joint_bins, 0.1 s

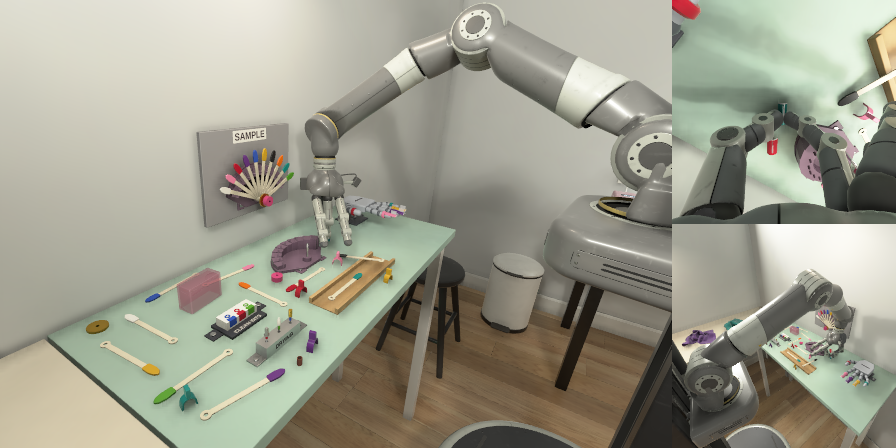R joints 7 58 25 75 -39 66 -145, 691 110 29, -10 6 -99, -84 53 12, 0, tips 0 -13 176, 30 125 157, 0 9 179, -30 124 157. Torso joints 757. Camera 63 788 423, 61 -70 -37, -74 -67 6

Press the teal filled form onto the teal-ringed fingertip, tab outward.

129 122 129 129 129 134 126 0 128 131 126 128 127 129 128 123 125 128 126 129 128
